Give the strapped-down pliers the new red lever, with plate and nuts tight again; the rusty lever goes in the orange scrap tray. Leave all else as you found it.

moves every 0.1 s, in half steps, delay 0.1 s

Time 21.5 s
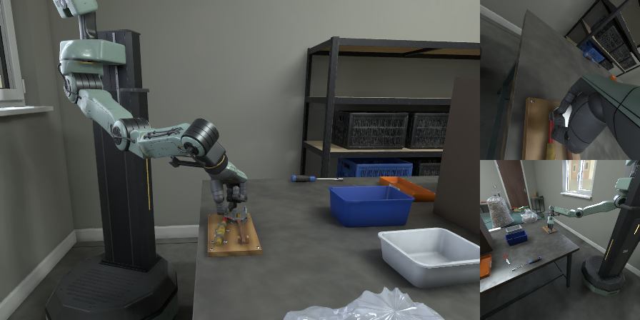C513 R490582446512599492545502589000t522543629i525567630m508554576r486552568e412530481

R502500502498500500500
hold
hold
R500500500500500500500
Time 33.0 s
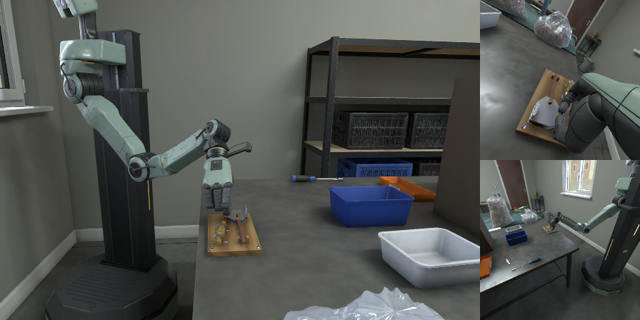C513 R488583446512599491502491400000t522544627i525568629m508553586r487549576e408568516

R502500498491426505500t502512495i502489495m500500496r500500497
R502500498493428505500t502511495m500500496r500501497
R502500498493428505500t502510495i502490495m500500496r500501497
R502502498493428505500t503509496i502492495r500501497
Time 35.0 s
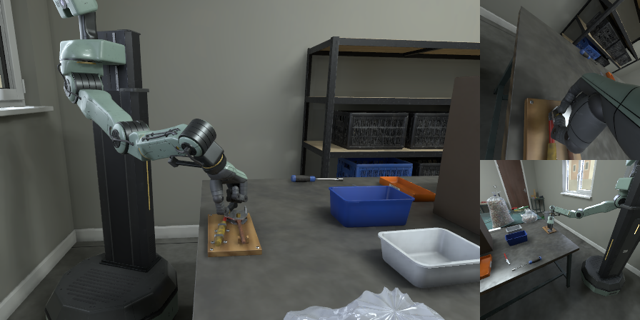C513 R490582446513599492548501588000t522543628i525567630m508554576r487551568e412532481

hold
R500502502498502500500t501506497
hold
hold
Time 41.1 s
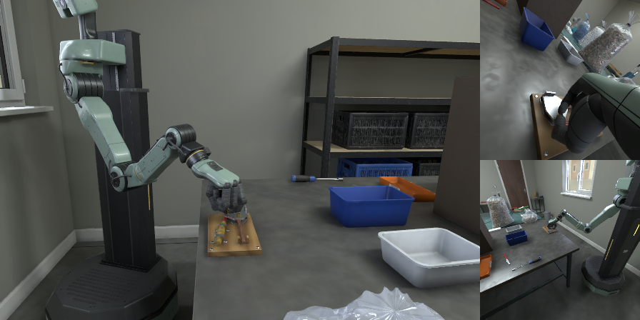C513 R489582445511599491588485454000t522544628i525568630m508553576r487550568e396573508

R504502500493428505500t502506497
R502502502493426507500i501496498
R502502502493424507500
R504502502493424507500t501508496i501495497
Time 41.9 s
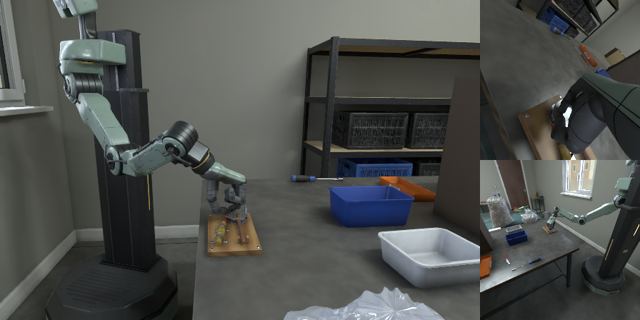C513 R490582445513599491583495556000t522543628i525567629m508554576r487552568e403553488

R502502504495446507500
R502502502495452507500
R500502504495460505500t501508496i501494497
R500502504496478502500
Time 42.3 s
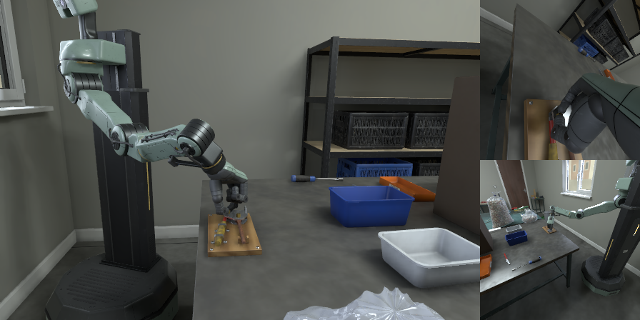C513 R490582445512599491550501587000t523543628i525567630m508554576r487552568e411535482

Ri501495498
Rt501508497
hold
R500500500500500500500i501496498
hold
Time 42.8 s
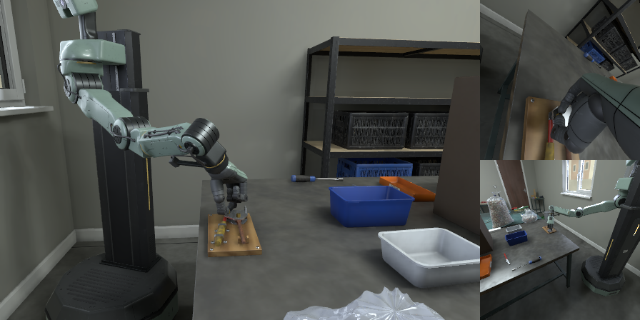C513 R490582446513599491545502589000t523543628i525567630m508554576r487552568e412530481

hold
hold
R500500500500500500500
hold
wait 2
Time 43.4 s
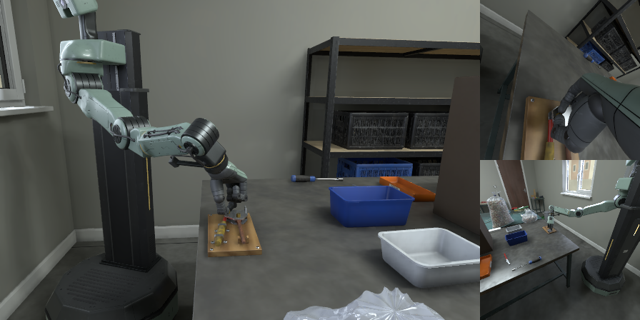C513 R490582445513599492544502590000t523544629i525568630m508554576r487552568e412530480

R500502502500502502500t500506497
R500504504500508502500t500503498i500498499
R500504502502524500500t501500500i500501500
R500502502504538498500t501500500
R500502500505546495500t500499500
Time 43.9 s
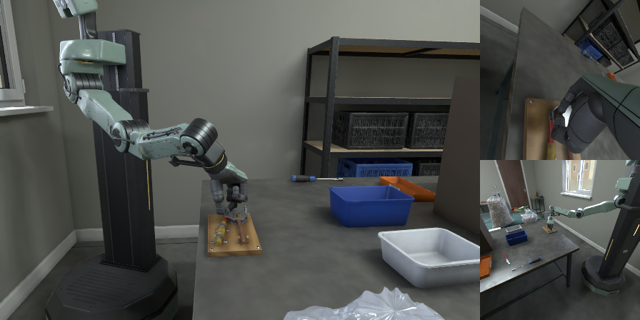C513 R490582446512599491549502587000t523543628i525567630m508554576r487552568e411534482

R500502500507554495500i500501500
R498502500507558495500t501499500i500502500
R498502500507560493500t501497500i500504500
R498502498507568493500
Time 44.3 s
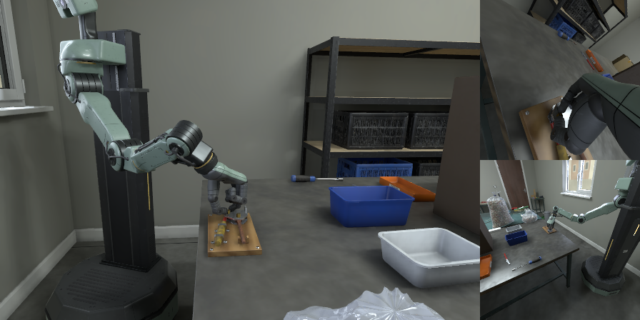C513 R490582445511599492581496559002t522541629i525569630m508554576r487552568e404550487

R498500498507576493500
R498498498507576493500i499501500m500499502r500499502
R498500500509574493500
R498500500509576493500t499501500m500499507r500498505
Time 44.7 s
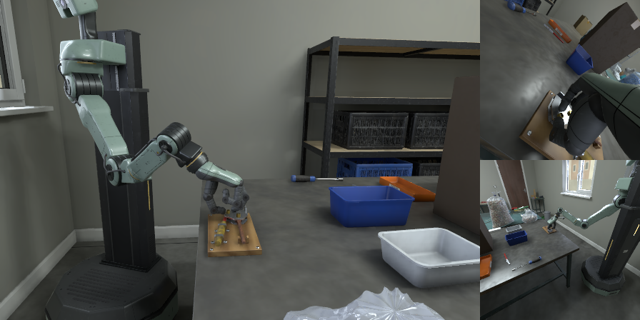C513 R490582445512599491599489508006t523538629i525573630m508554576r487552568e397565496

R498500500507574493500m500500507r500498507
R498500500505572493500m500500507r500498507
R498500500507572493500m500500506r500499506
R498500500507572495500m500499504
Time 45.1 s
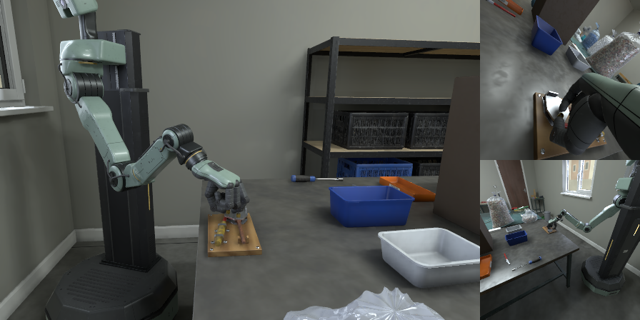C513 R489582445512599492587485453005t522539629i524573630m508553584r487549576e395573506

R498502500507572495500m500500503
R498500502507574495500
R498500502507574495500
R498500502507574495500
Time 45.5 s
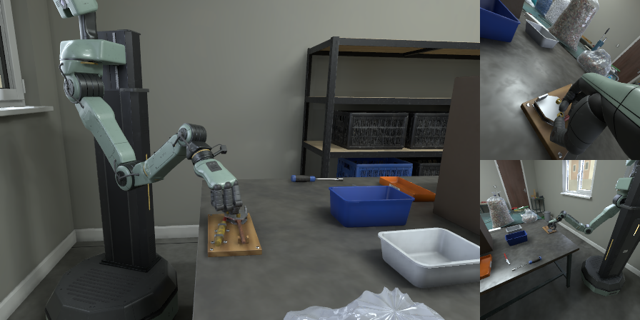C513 R489582445513599492548487413004t522539629i524573630m508552588r487549579e400573513

R498500502507576495500m500500501r500500501
R500500502510580497500
R500500502510578497500
R500500502508568497500
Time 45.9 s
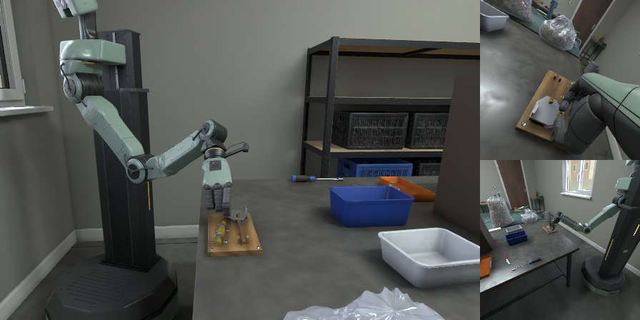C513 R488583446513599492500492400004t522540629i524573630m508552589r487549579e410566515

R498498502506552497500
R500498502502530500500
R500498500500510500500
hold
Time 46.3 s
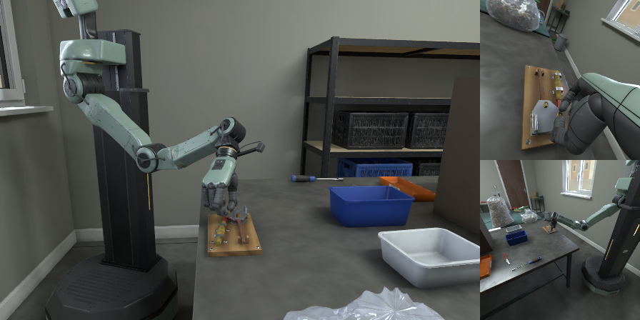C513 R488583446512599491455498411004t522539629i524573630m508552589r487549580e418557514

hold
R500500500500498500500t500501500i500499501
R500500500500496500500t500505500i500496501
Ri500495500
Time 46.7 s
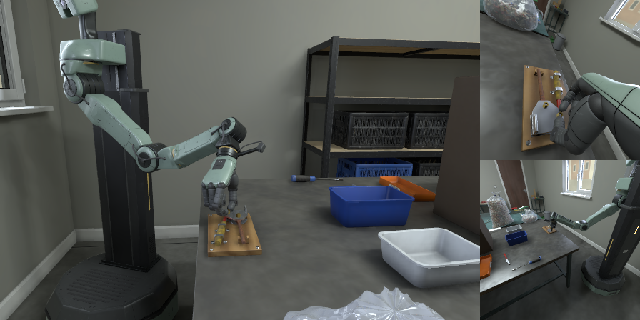C513 R488583446512599491454497411004t522540629i524573630m508552589r487549580e418557514

R500500500500492502500t500504500
R500500500496474502500t500501498i500497498r500500499
R500500498495454505500t501507495i502492495m500500497r500500497
R500500498493436505500t502512493i503487493m500500496r500500496
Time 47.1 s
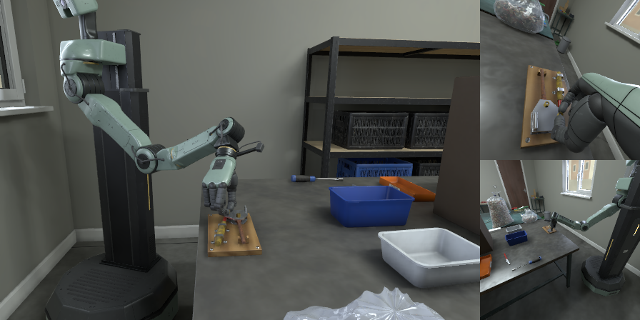C513 R488582446512599491459497409000t522543629i524570631m508552589r487549580e416559515

R500500498491424505500
R500498498491422505500t502512495m500500496r500500497
R502498498491424507500m500500496r500500497
R502500498491426507500t502510496i500490495m500500496r500500497
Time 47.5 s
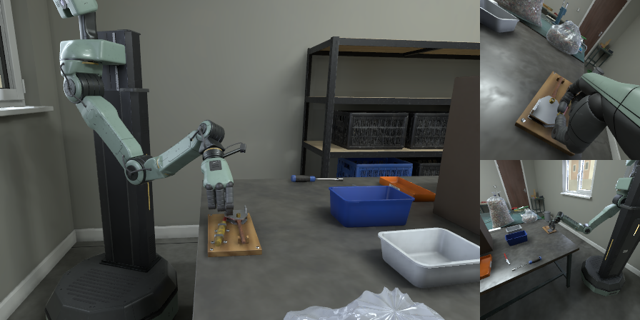C513 R488583445512599491517489402000t522544627i526568630m508552585r487549575e405570515

R502500498491428505500t502508496i500491495m500500496r500501497
R502500498493428505500t502507497i500492496m500500496r500501497
R502500498493428505500t502506497i501494496m500500496r500501497
R502500500491428505500i501495497m500501497r500501497
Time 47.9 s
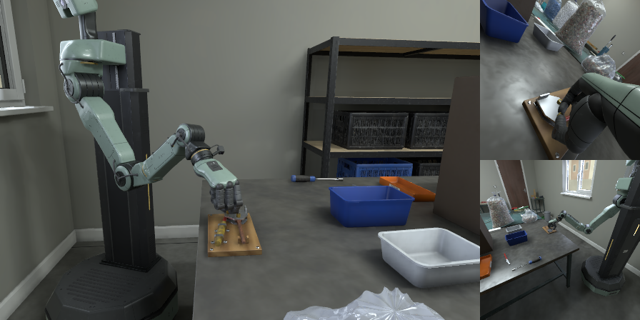C513 R489582445512599491567486427000t521544628i524568631m508552579r487550571e397574511

R502500500491428507500t502505498r500501497
R504500500493428507500m500502498
R504500500493428507500t502506498m500501499r500501499
R502500502493426505500
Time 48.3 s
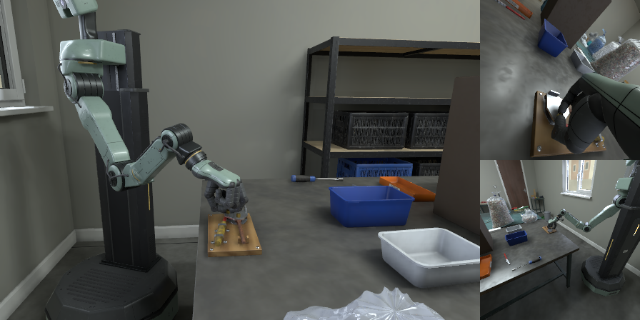C513 R489582445511599490594486467000t522544628i525568630m508553577r487551568e396571503

R502500502493426505500
R502502502493424507500
R502500504493424507500
R502500504493430507500
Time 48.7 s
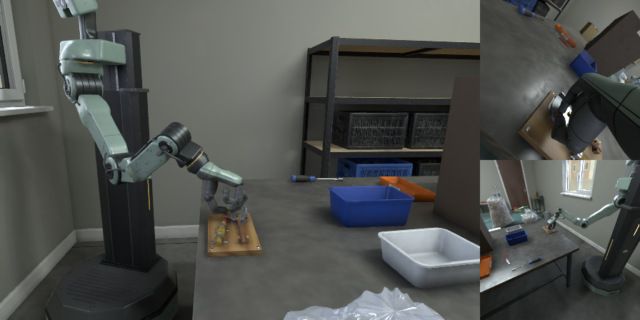C513 R490582445512599491597490524000t522544628i525568630m508554576r487551568e399560492

R502500504493438507500
R502500504493442505500
R502500504493446505500
R502502504493452505500
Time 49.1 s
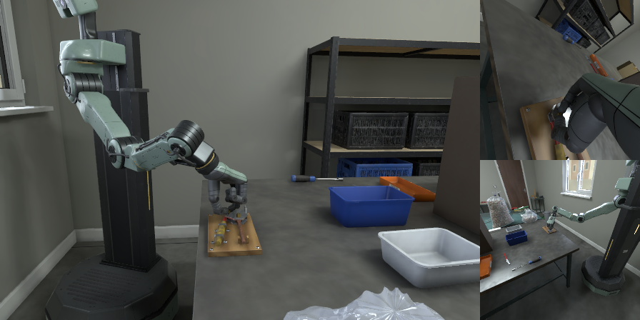C513 R490582445513599491568498573000t522543628i525567630m508554576r487551568e407544484

R500502504495462505500
R500500504497478504500
hold
hold
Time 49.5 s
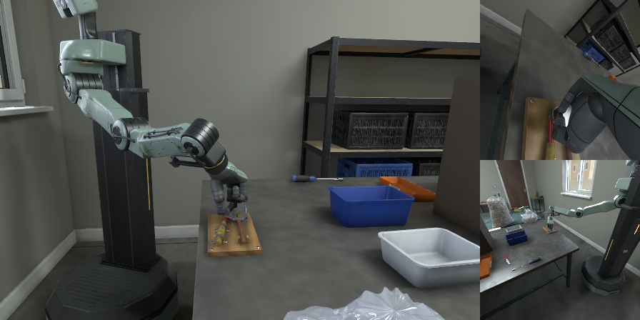C513 R490582446513599492545502589000t522543629i525567630m508554576r487551568e413530481

R500500500500500500500
hold
hold
R500500502
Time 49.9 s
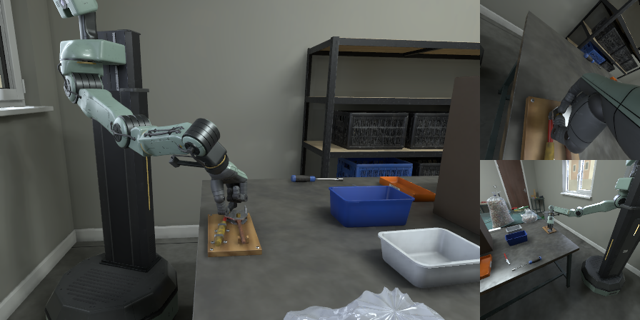C513 R490582446513599492544502590000t522543629i525567630m508554576r487551568e413528480

hold
R500500500500500500500t502507496i501496498
hold
hold
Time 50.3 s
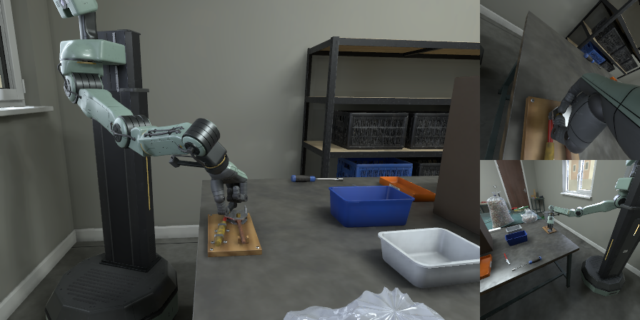C513 R490582446513599492544501590000t523543629i525567630m508554576r487551568e413528480

hold
R500502502498504500500t500504498i500497499
R500502504498510500500t500501500i500499500
R500502502502524500500t500499500i500501500
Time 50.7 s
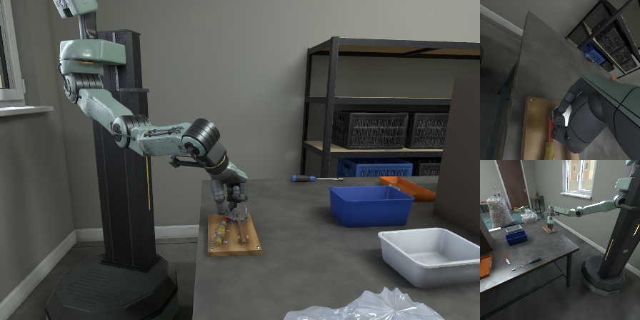C513 R490582445513599492544502590000t523544628i525568630m508554576r487551568e413529480

R500502500504540498500
R500502500505550495500t501500500i500502500
R498502500507556495500t501499500
R498502500507560495500t501497500i500503500
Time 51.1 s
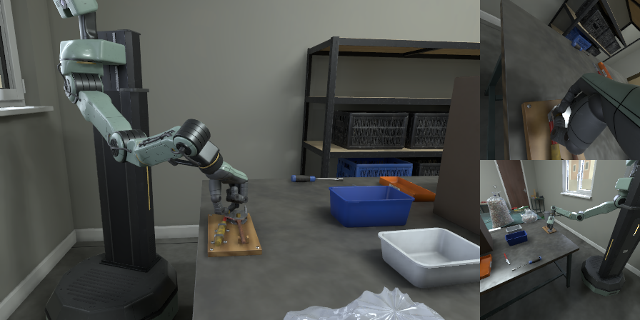C513 R490582445512599491566498575001t522541629i525569630m508554576r487551568e408543484

R498502498505562495500t501498499
R498502498507568493500t501498499
R498502498509576493500t500500499i500502500m500499503r500499503
R496502498509578493500t499501500i499502500m500499507r500499506
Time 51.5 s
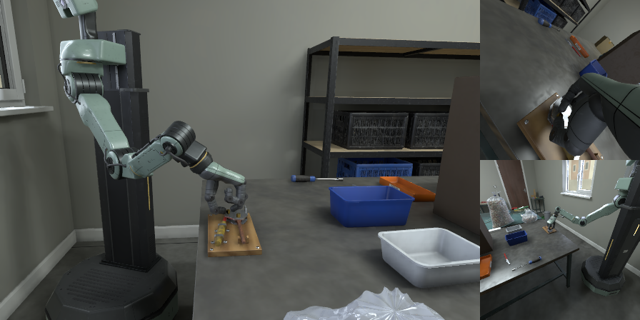C513 R490582445512599491593492536005t523539628i525572630m508554576r487551568e400559491

R498500500507576493500t499501501m500500507r500499506
R498500500507574493500m500500507r500499507
R498500500507574493500m500500507r500499506
R496500500507572493500m500498505r500498505
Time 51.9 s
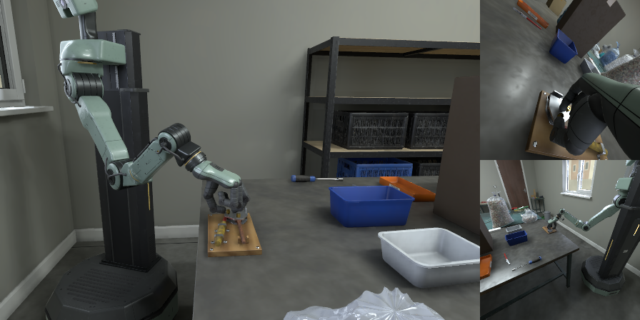C513 R490582445512599492598487485005t523539628i524573630m508553582r487550574e396570502

R498500500507572495500m500500504
R498500500507572495500
R498500502505572495500
R498502502507574495500
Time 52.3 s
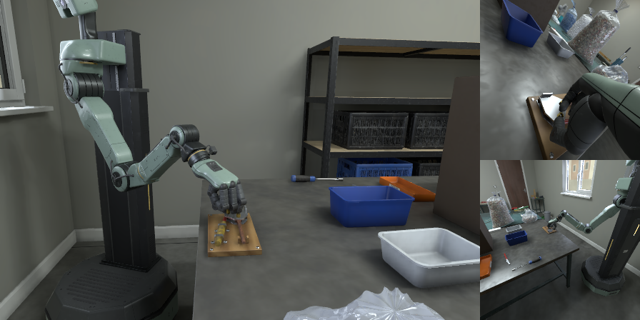C513 R489582445513599492570486430005t523539629i524574630m508553589r487548579e397574510

R498500502507574495500
R498500502507574495500
R500500502507576495500
R500500502509580495500
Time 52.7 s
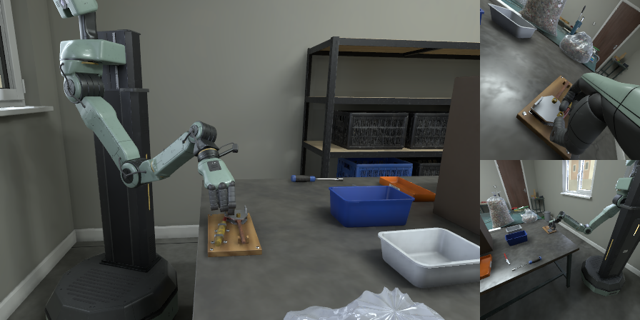C513 R488583446513599492521489403005t522540629i524574630m508553590r487548579e404571515

R500500502510578497500
R500498502508566497500
R498498502506550497500
R498498502502528500500
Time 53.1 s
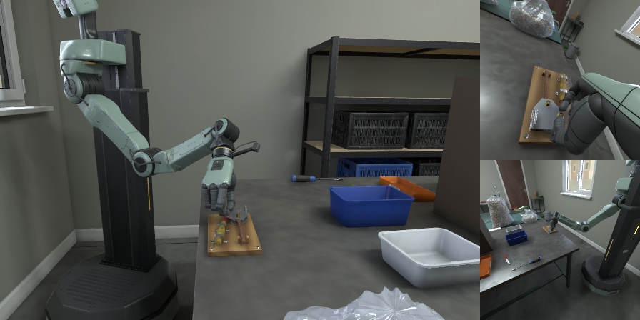C513 R488583446513599491465496406005t522540629i524574630m508553590r487548579e415560515

hold
hold
hold
Rt500503500i501496500
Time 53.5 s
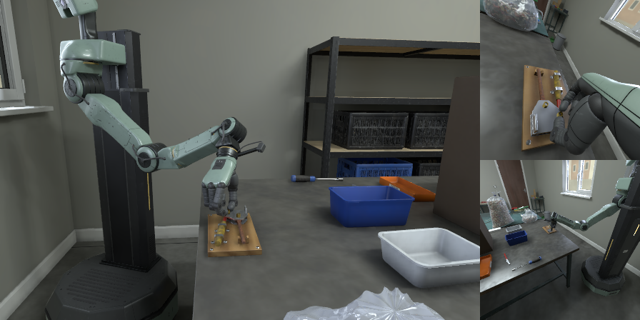C513 R488583446512599491454497411005t522540629i524574630m508553590r487548579e418557514

R500500500500498500500t500504500i501495500
R500500500500496500500t500504500
R500500500500492500500t500499500i499500500
R500500498496474502500t501505497i501494497m500500498r500501499
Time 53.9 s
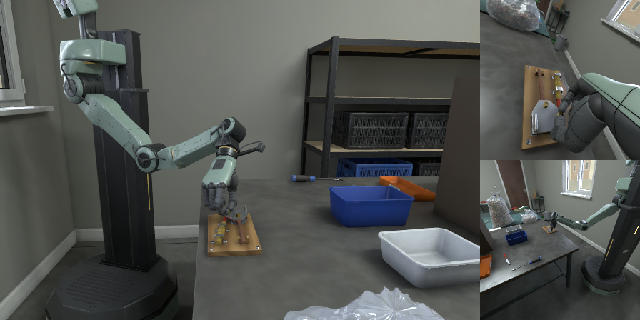C513 R488582446512599491456497410000t522543629i525570631m508553590r487548579e418557514

R500500498495454505500t501512493i502488493m500499496r500500496
R500500498493436507500t502516491i503485491
R500500498491424507500t502513493i503488493m500500496r500500496
R500498498491422505500t502513494m500500496r500500497
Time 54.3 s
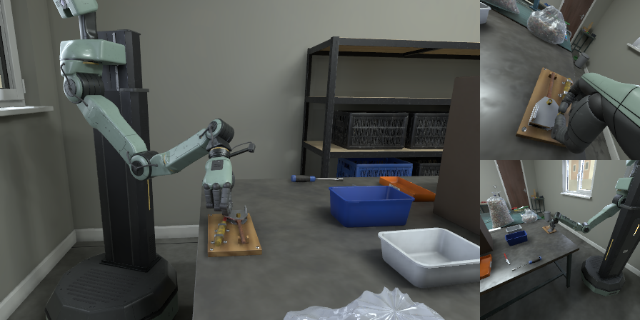C513 R488583446511599491494492401000t522544627i525568630m508552586r487548576e411564515

R502498498491424505500i502488494m500500496r500500497
R502500498491426505500t502511495i500489494m500500496r500501497
R502500498491428505500t502510496i499490495m500500496r500501497
R502500498493428505500t502508496i500491495m500500496r500501497
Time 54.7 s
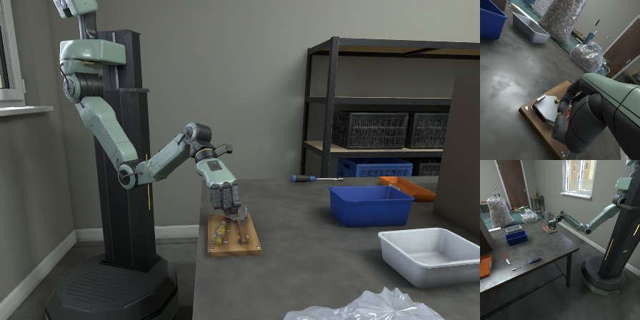C513 R489582445512599491550486414000t522544628i526568630m508552581r487549572e401573514

R502500498493428507500i500492496m500500497r500501497
R502502500491428507500t502507497i501494497m500501497
R502502500493428505500t502506497r500501498
R502500500493428505500i501495497m500501499r500502499
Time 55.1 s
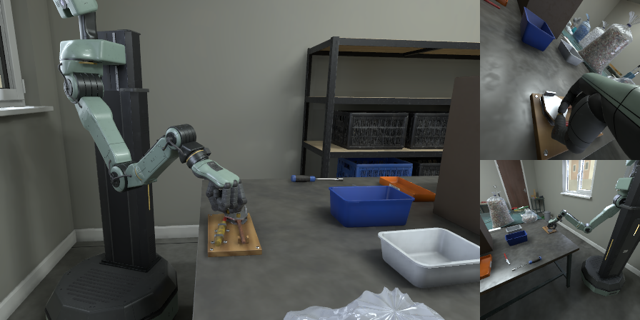C513 R489582445512599490588485455000t522544628i525568630m508553576r487550569e396573508

R504500500493428507500
R504502502493426507500
R502500502493426507500
R502500502491424507500t502508497i501494497
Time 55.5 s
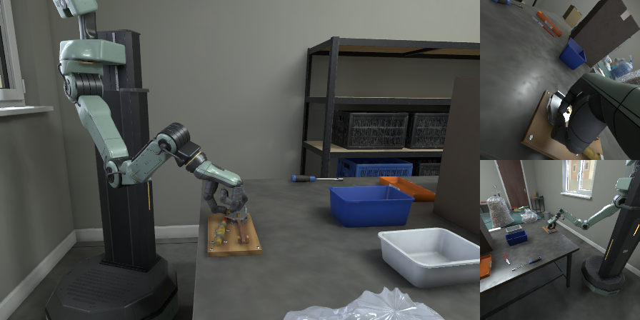C513 R490582445512599491599489510000t522543628i525568630m508554576r487552568e397566498

R502500502491424507500
R502500504493430505500i501493497
R502500504495438505500t501509497
R502500504493442507500
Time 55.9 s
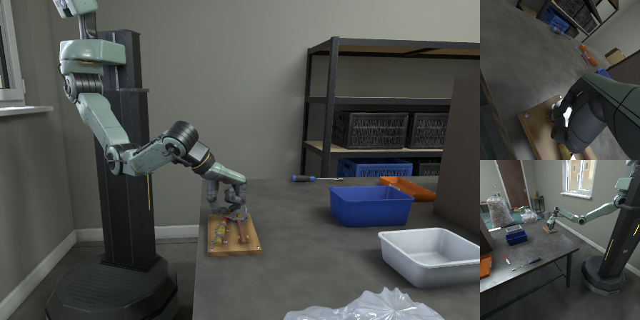C513 R490582445512599491583495556000t523543628i525567630m508554576r487552568e403552487

R500502504493446507500
R500502504495452505500t502508496i501495497
R500502504495462505500t502507497
R500502502496478502500i501495498
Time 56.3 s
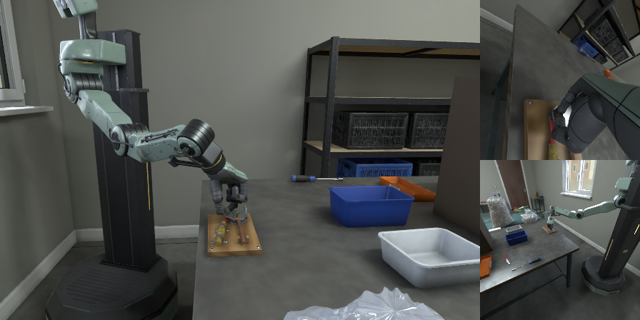C513 R490582445513599492553500585000t522543629i525567630m508554576r487552568e410535482

hold
R500502502t501507497
hold
Rt501505498i501497498
R500502502498504502500t500501499i500499499
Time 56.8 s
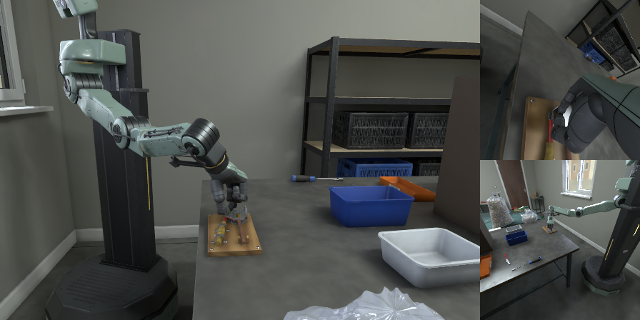C513 R490582446513599492544502590000t523543629i525567630m508554576r487552568e413529480

R500502502500510500500t500499500i500501500
R500504500502524498500
R500502500504540498500i500502500
R500502500506550497500t501500500
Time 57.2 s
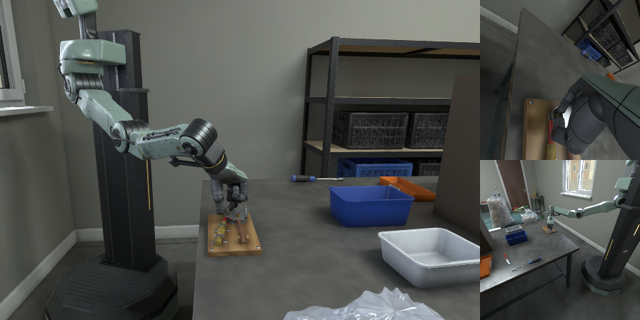C513 R490582446513599492549501587000t523541629i525568630m508554576r487552568e411534481

R500502498505556495500t500497500i499504500
R498502498505558495500t501497499
R496502498507562495500t501497499
R498502498507570493500t500499500m500500501r500500501
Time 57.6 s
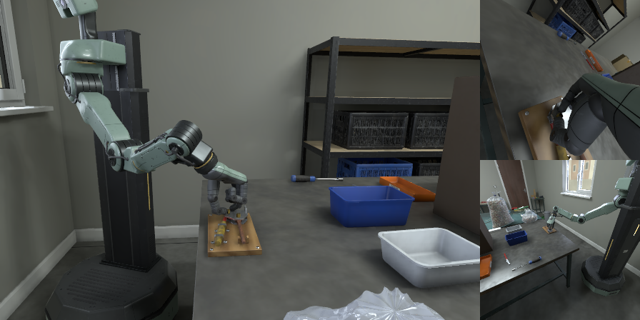C513 R490582445512599491578496563004t523539629i524571630m508554576r487552568e404551487

R498502498507576493500t500501500i500501500m500499506r500498505
R498500500507576493500t499502500m500500507r500497508
R498500500507574493500i500501500m500500507r500497508
R496500500507576493500m500500507r500499506
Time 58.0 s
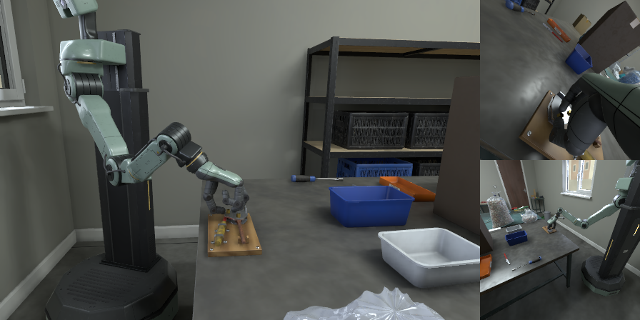C513 R490582445512599491599489507006t523538628i524573630m508553581r487550572e397565497

R498500500507574493500m500499506r500500504
R498500500507572493500
R498500500507572493500m500500502
R498500500507572495500
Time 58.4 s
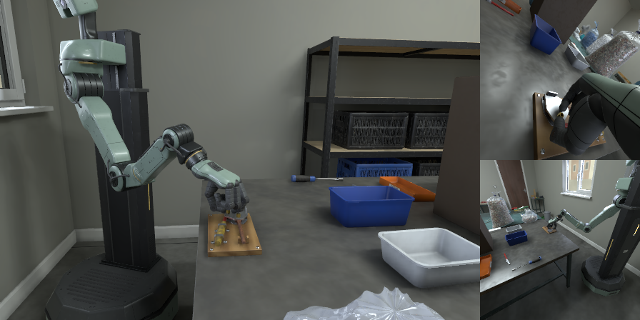C513 R489582445512599492586485452005t522539628i524573630m508552588r487549579e395573507

R498500502507572495500
R498502502507572495500
R498502502507574495500
R498500502507576495500
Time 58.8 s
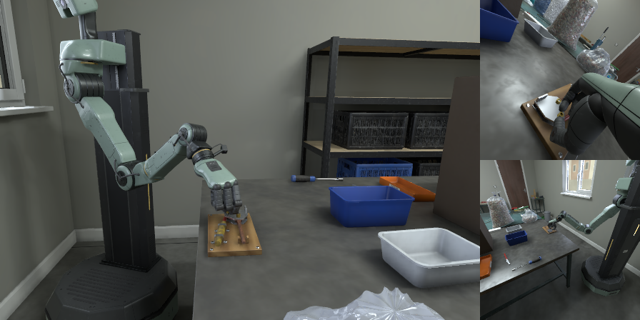C513 R489583445513599492547487413005t522539628i524573630m508552589r487549579e400573513

R500500502507576495500
R500500502508578497500
R500498504510578497500
R500498504508568497500
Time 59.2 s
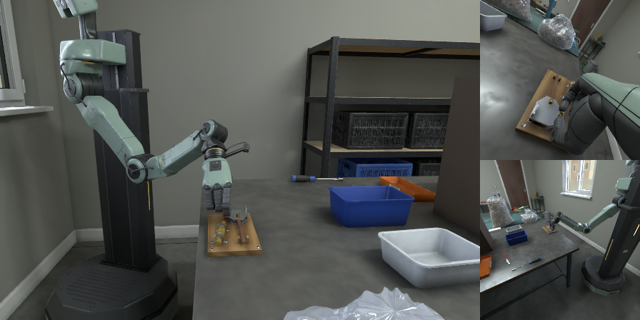C513 R488583446513599491491493401005t522539628i524573630m508552589r487549579e410566515

R498498502506550497500
R498498502502526500500
R500498500
hold
